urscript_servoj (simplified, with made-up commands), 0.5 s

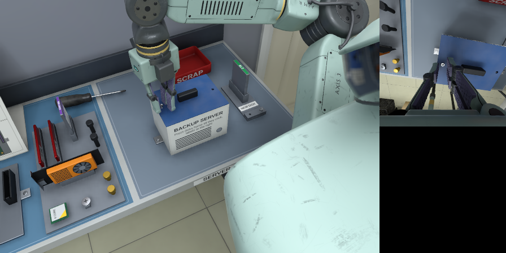R joints 47 115 -64 116 124 -100 -111, 569 126 135, 0 0 -100, 17 -99 0, 18. Torso joints 561. Camera 104 249 611, 60 -24 -77, -42 -91 -4
servoj([0.8126, 2.0090, -1.1102, 2.0178, 2.1693, -1.7540, -1.9456])
rq_move(217)
set_torso([0.561])

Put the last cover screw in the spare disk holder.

servoj([0.7958, 2.0248, -1.1266, 2.0031, 2.1716, -1.7416, -0.7135])
